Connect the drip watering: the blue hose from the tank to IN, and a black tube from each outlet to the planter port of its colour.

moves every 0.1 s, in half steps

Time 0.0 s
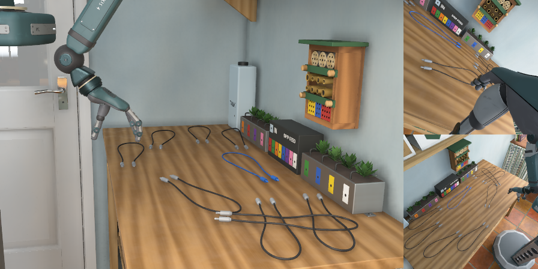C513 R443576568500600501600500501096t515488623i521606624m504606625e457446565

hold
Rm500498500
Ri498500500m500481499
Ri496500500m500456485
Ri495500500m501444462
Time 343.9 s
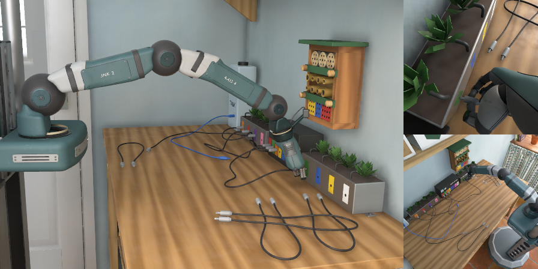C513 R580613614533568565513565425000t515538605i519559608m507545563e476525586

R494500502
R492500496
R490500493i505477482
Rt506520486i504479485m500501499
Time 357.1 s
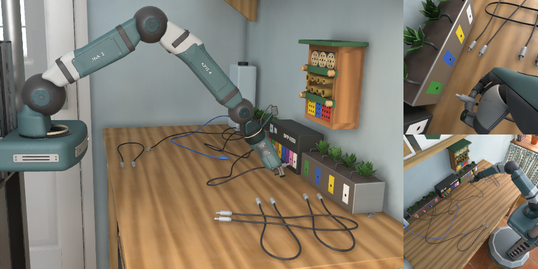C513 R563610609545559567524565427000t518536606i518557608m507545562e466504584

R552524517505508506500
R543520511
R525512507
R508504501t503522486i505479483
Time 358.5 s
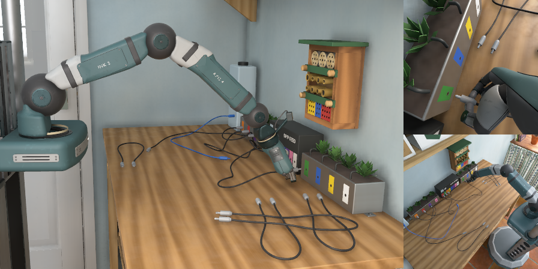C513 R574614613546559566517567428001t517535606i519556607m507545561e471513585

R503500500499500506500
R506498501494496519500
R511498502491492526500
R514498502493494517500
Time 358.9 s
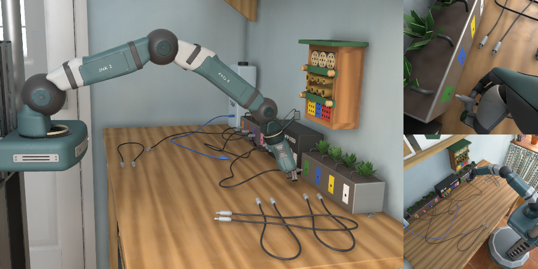C513 R575614613536567565511566426001t518535606i519556607m507545562e473517585

R514500502t503513493i503488492
R512498503t502512494i502488493
R512498503
R511500502500500500500
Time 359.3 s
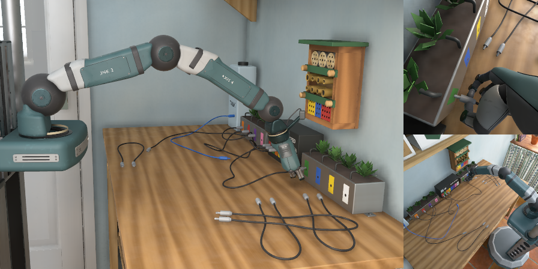C513 R577614614535567565511566426001t517535606i524556608m507545562e474521586

R511500502i499488492
R510498503
R510496503t506514492i499487491
Rt507517490i504485490
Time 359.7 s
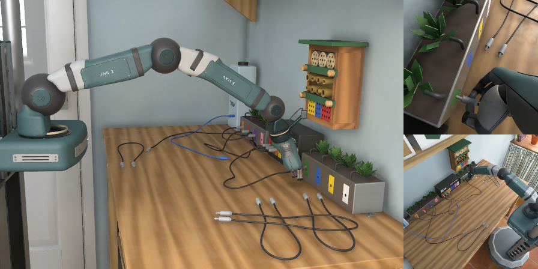C513 R578614614535567565511566426001t515535606i519556607m507545562e475523586

R507500503t507520489i504483489
Rt507522486i504481486
Rt507524484i505479484
Rt508526483i506478483
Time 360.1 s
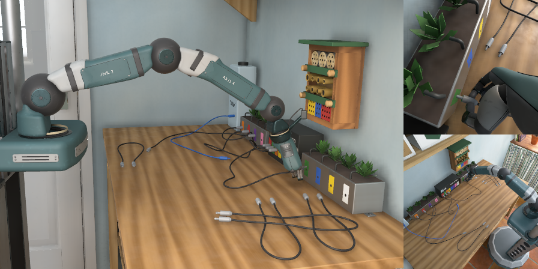C513 R578614614535567565511566426000t515535605i519556607m507545562e475523586

R503500500i505478483
R497500500
R494500499
R492500499
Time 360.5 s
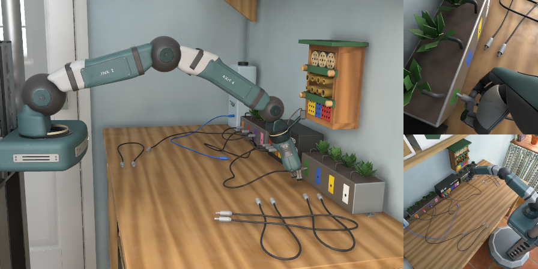C513 R578614614536567565511566426000t518536606i519556607m507545562e475522586

Rt506523486i505480486
Rt504519489i504483489m500501499
Rt503515492i503486491m500501498
Rt501511494i502489493m500500499
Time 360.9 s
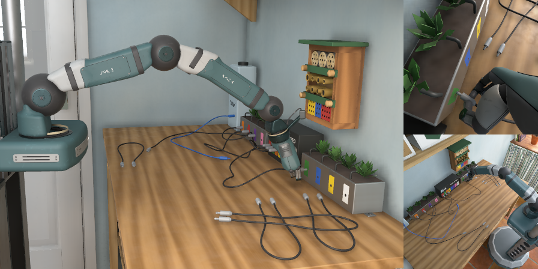C513 R577614614535567565511566426001t521536606i519556608m507546561e474521586

hold
hold
hold
Ri502488492m500500501
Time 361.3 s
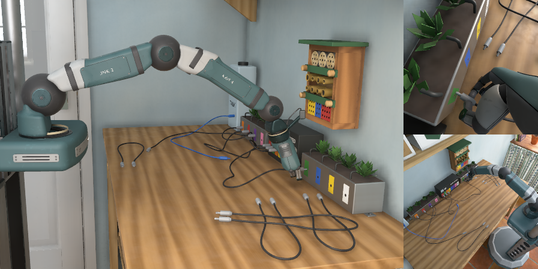C513 R577614614535567565511566426001t520536606i519557608m507545561e474521586

hold
hold
R498504501495486496500
R498506501491474494500
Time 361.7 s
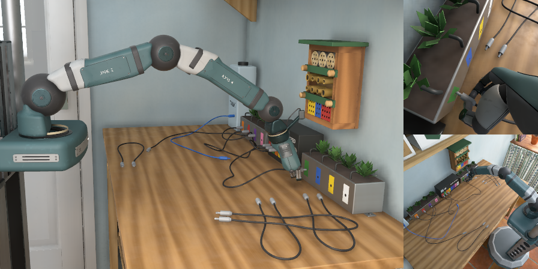C513 R577614614532568566517564425001t520535606i519557607m507545562e474521586

R501504502494480495500
R507500503
R510496503
R510494500500500500500
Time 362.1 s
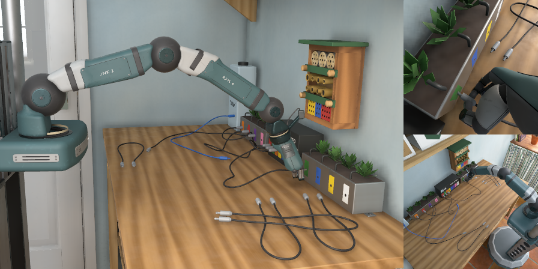C513 R578615614529569566522562425001t520535606i519557607m507545562e475522586

Rt501513494i503487492m500500501
Rt502515492i504485490
Rt502518490i504482488
Rt503520488i505480486
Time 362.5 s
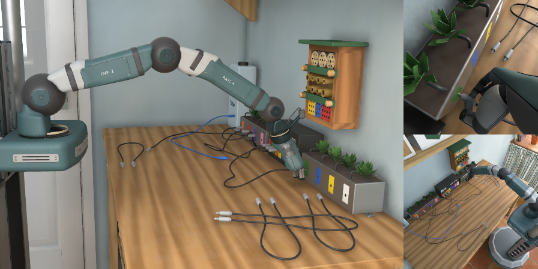C513 R578614614529569566522562425000t520536605i519557608m507545563e475523586

R506498501t503524485i506477482
R510496503504506495500t503525484i506477481
R515492507507510490500
R521490509i506476481
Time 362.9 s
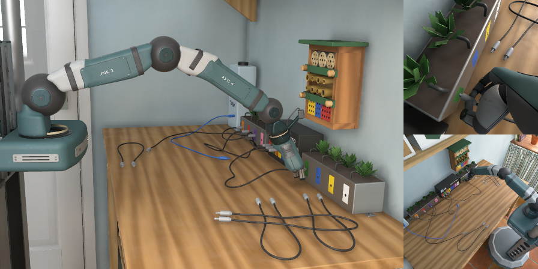C513 R579614615534566566521563426000t519537605i518557608m507545563e475522586

R524490510
R527488510t503524483
R527488510
hold
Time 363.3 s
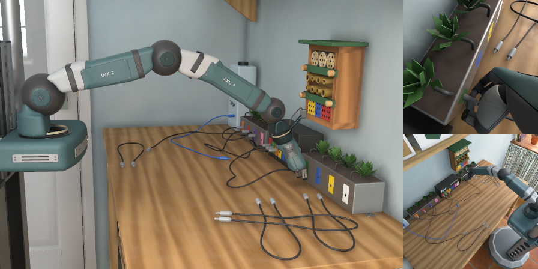C513 R581614615535566566521564426000t517538605i518558608m507545563e475525586

hold
R517492507
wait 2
R511494505
R504496502
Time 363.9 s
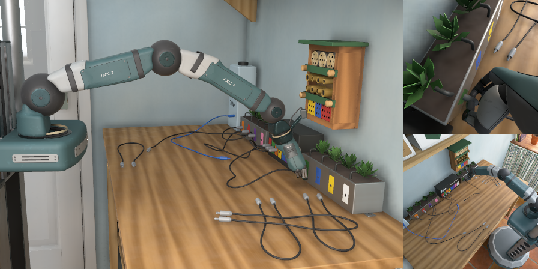C513 R581614615535566566521564426000t517538605i518558608m507545563e475525586

R498498501
R494500499
hold
hold
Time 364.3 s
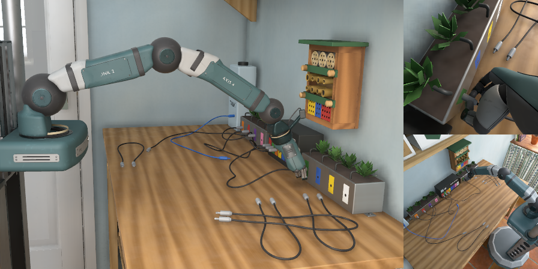C513 R581614615535566567522563426000t518538605i518558608m507545563e475523586

Rt502518488i505480486
Rt501507496i502492496
Rt500499500i500501500
Rt500497500i500503500
Rt500494502i499504500
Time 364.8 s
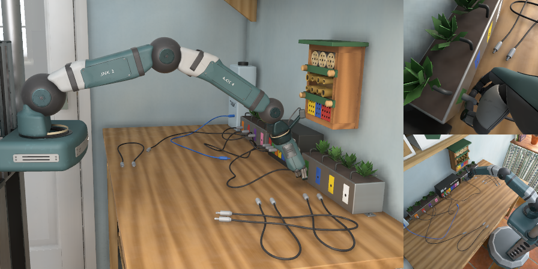C513 R581614615535566567522563426002t518536605i518561609m507545563e475523586

Rt498483501i498516498m500499505
Rt497478503i497523499m500498507
Rt497483502i497517500m500498507
Rt499492501i499506501m500499507
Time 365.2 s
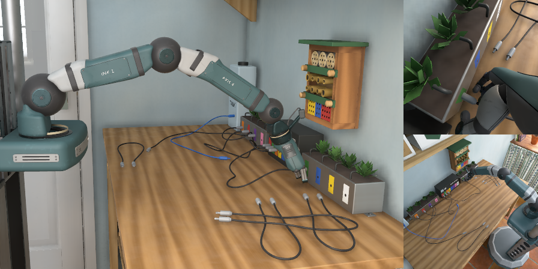C513 R580614615535566567522563426031t516516608i515581608m507544569e475523586

hold
hold
hold
Rm500500501
R499498498
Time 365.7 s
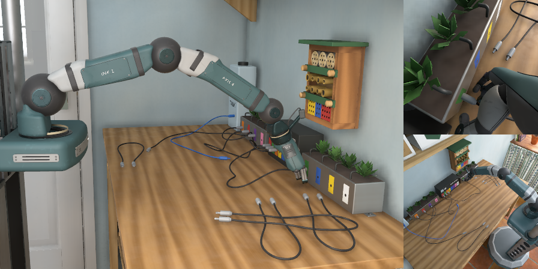C513 R580614615535566567522563426032t516514608i516580609m507543574e475523586

R498496497
R490486485500502500500
R480474475
R464462474500502497500
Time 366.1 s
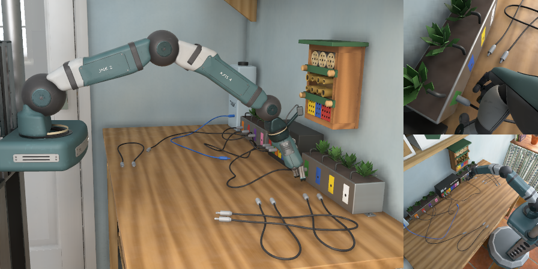C513 R578610612536566566521563425032t516514608i516580609m507543574e473518585

R450460479500502500500
R442458485
R443460486
R449466487500500500500
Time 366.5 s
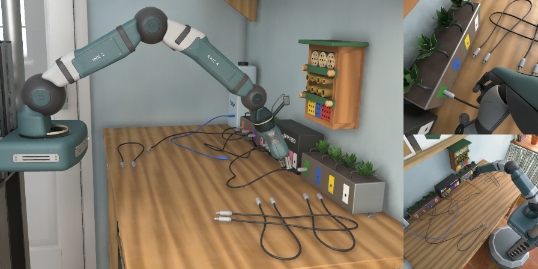C513 R566602608537565566521563425032t516514608i516580609m507543574e466503583

R460474492
R478486496
hold
R500500500
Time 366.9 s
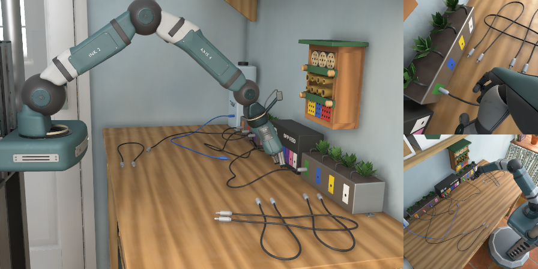C513 R562599607537565566521563425032t516514608i516580609m507543574e462497582

hold
R500500497500498500500t500504498i501494498
R502504489494490495500t501512498i502488499
R506508478489478488500
R508512467483468483500t500503499i500498499
